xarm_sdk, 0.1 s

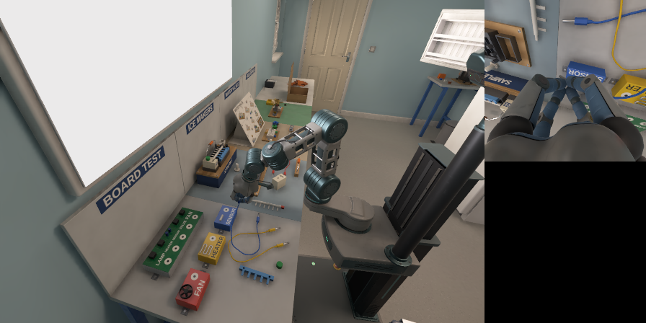R 558 -2 136, 22 -26 -94, 73 69 -2, 5, tips 0 -10 157, 14 0 160, 0 14 160, -11 0 158. Base. Camera 482 713 824, 8 -82 -57, -99 -11 2
arm.set_servo_cartesian([558.5, -1.7, 135.7, -178.8, 20.0, 133.9])
arm.set_gripper_position(25)
arm.move_thumb(0.0, -9.9, 157.0)
arm.move_index(14.0, 0.0, 160.2)
arm.move_middle(0.0, 13.9, 159.8)
arm.move_ring(-11.1, 0.0, 157.6)
base.move(0.0, 0.0, 0.0)

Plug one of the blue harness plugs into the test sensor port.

arm.set_servo_cartesian([566.5, -5.3, 149.7, -186.3, 13.7, 130.2])
arm.set_gripper_position(0)
arm.move_thumb(0.0, -6.5, 155.6)
arm.move_index(2.9, 0.0, 155.0)
arm.move_middle(0.0, 3.3, 154.9)
arm.move_ring(-6.0, 0.0, 155.0)
base.move(0.1, 0.0, 0.0)
